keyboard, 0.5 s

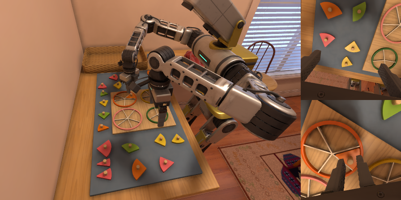R -91 580 750, 0 100 0, 57 0 82, 22. L 40 420 420, 0 100 0, -22 0 98, 110. Base. Camera 1497, 3 66 75, 100 -4 0

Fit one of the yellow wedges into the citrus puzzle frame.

R> a63 r5 w79 q2 z9
